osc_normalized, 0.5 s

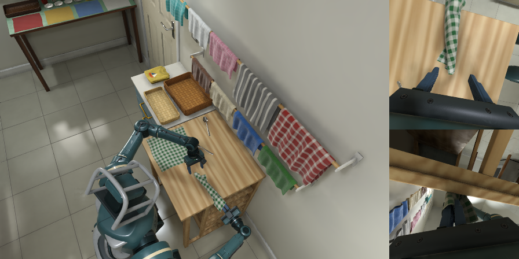R 518 -61 24, -10 99 -1, -88 -9 -46, 5. L 473 159 94, 1 -26 -97, -100 0 -1, 70. Base. Camera 72 -460 1510, 30 50 -81, 88 -48 3

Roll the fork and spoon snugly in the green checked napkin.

[0.012, 0.002, -0.002, -0.048, 0.541, -0.013, 0.91, 0.000, 0.000, 0.000, 0.000, 0.000, 0.000, -0.28, 0.000, 0.000, 0.000]
